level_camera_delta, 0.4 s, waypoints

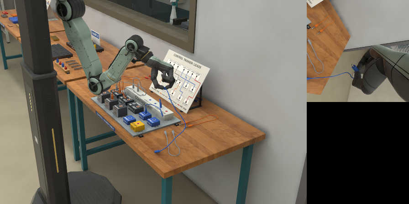R 64 742 1646, 17 83 -54, 94 3 34, 0, tips 22 42 129, 25 68 131, 8 54 76, -14 52 67. Base. Camera 1078, 0 44 90, 100 -1 0

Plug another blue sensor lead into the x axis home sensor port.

R514454498510526482501t501506497i501494497m500500500r500500500 B500500500
